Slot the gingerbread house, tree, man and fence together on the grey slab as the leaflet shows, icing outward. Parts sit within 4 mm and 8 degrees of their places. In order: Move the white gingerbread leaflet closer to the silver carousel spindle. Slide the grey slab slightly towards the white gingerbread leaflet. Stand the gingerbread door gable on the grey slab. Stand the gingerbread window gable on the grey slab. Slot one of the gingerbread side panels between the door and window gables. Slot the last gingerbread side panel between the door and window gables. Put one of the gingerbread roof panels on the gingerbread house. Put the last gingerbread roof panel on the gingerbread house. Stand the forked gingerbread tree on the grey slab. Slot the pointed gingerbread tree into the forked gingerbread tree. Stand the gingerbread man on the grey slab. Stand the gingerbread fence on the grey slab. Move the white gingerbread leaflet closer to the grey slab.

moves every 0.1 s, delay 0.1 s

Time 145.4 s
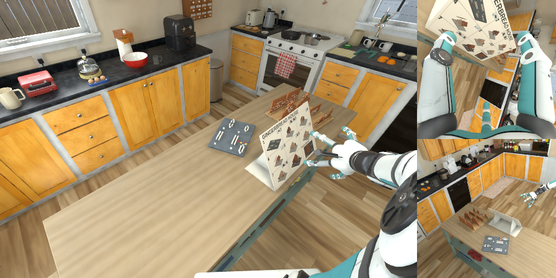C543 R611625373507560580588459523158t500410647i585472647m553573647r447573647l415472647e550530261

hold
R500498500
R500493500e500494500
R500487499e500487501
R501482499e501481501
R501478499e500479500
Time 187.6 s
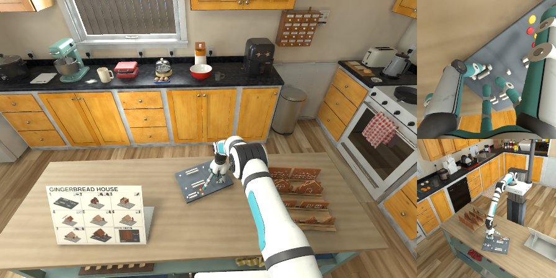C543 R519739425500600499456500590037t500474647i613463629m516521647r484522646l388463629e534611347

R506508501501500500500
R503508499
R502507499
R501505500
R501504499
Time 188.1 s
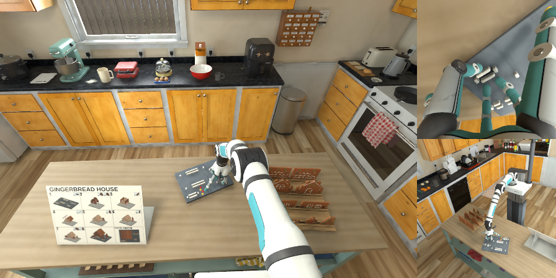C543 R521744426500600500456500590037t500474647i613463629m516521647r484522646l388463629e535616348

R501503498
hold
R501502499
Rt500499500
hold
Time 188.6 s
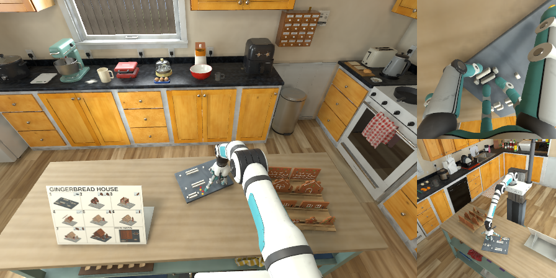C543 R521745427500600500456500590037t500474647i613463629m516521647r484522646l388463629e535618348

Rm499501500
Rt500502500m498499500
R501501498t500505500m497497500r502497500
R501501497
R500501497500501500500t500505500m497496500
R500501497t500504500r502497500
R500501495501501500500t500501500m500499500r499500500
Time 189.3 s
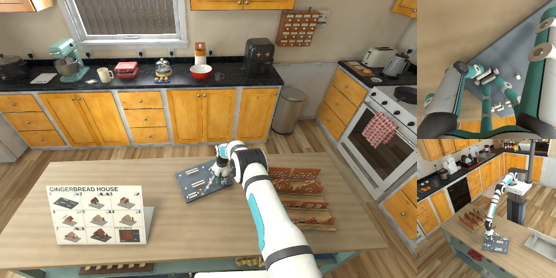C543 R521745426500600500456500590030t500478647i613463629m513518646r486519646l388463629e535617348

R500501493501502500500t500509495i499501501m495493496r505493497l502501502
R500501491500503500500t500517489i496502504m491486491r509487491l506502505
R499501489499503500500t500517489i494502506m491484490r511485490
R499501485499504500500t500510495i494502505m493485492r509485492l506502505
R499502481499505500500t500505498i494502505m497488494r506488494l506502505
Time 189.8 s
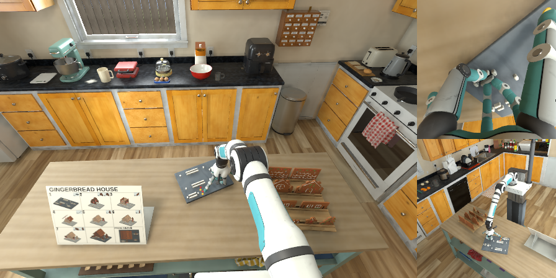C543 R520744424500600501460499592019t500489641i609465633m508518645r489519645l392465633e535614347

R498503480499505500500i494502505m497487494r505487494l506502505
R497503481499505500500t500505497i494502504m497486493r505486493l506502504
R496503481498506500500t500506497i497501502m496486493l506502504
R496503481498506500500t500505497i498500501m497487493r505487493l505502503
R496503481499506501500t500504498i496501503m498488494r504488494l506502503
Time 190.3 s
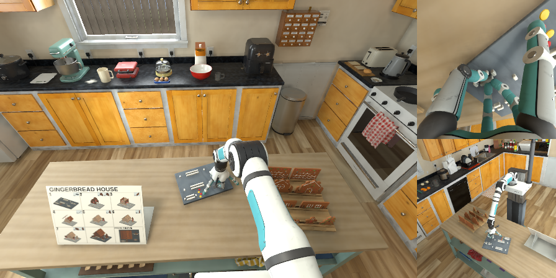C543 R518744417500600501469499595018t500490641i600468640m506518645r491519645l401467640e533608347

R495503481499506501500t500503499i495501503m498488495r503489495l505502503
R495503482499505500500t500502499i497501502m499489495l505502503
R495503483499505500500i500500499l505502502
R496504484499505500500t500501499i499500500r503490495l503501501
R496504486499504500500i498501501m500490496l502501501
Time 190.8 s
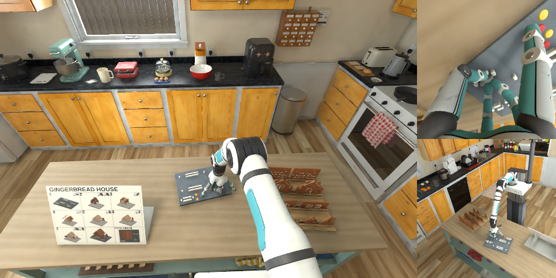C543 R516744411500600501479499598017t500490641i596469642m506518645r491519645l409470644e531603346

R497503487498503500500i495502502
R497503487498502500500t500502499i496502502m500489495
R499503488t500503499i496501502m498489495r505487494
R500503489498501500500i497501501m498489495
Rt500504498r505487493
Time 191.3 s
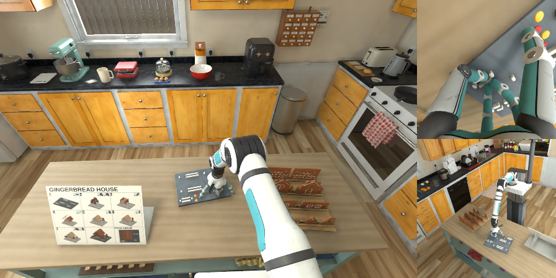C543 R514744407500600502483498599017t500491640i591470644m506517644r490520646l411471645e530601345

Rt500503498
Rt500502499m499490496r504488494
hold
R502503494499500500500t500501500m498492497r504489495
R504500497499498500500t500497501i506498497m500495498r502492496l494498497
R507497500499497500500t500489504i515495491m505501501r498498499l487496492
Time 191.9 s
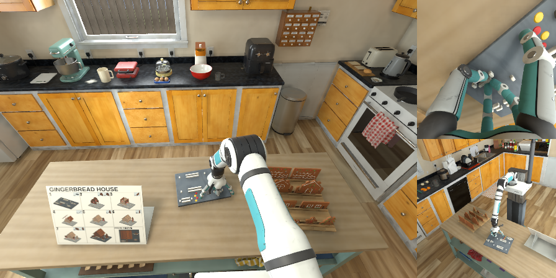C543 R514744407499600501483499599016t500491641i589471645m505516644r490519646l411471645e530601345

R508497502499496500500t500484506i519494488m508506503r494502501l484494490
R508497504499496500500t500487505i517495489m508506503r493504502l482494487
R505499503i511497492m506504502r495503502l488496491
R502502501r498502501l493498494
R501504500t500499500i502499498
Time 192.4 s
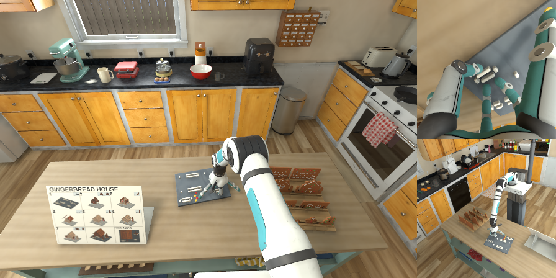C543 R517744409499600500478500597036t500474647i612464630m515521647r485521647l389464631e532602346

R501504500
R501502501
R500501502
R500501503m500501500
R500501504
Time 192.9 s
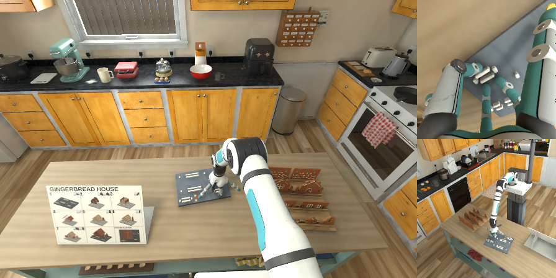C543 R516745410500600499478500598036t500473647i611464631m516520646r485521646l387463629e532604347

R500501505
R500501505m500501500
R500501505t500503499
R499501505
R499502505t500507498
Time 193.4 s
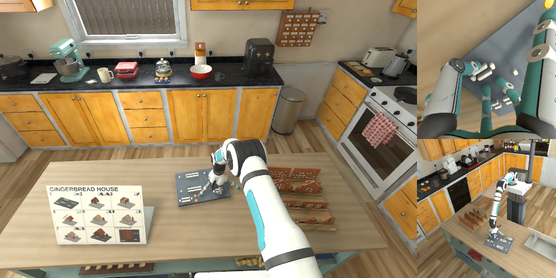C543 R516744413500600499478501598041t500468648i611464631m516522646r484521647l387463629e532606347

R499502506t500509498
Rt500508497m499498499r502498499
R500502505t500512495i499500501m497496498r504495498l502501502
Rt500509497i502499498m500500501r499500500l500500499
Rt500511498m501501501r498502501l500500499
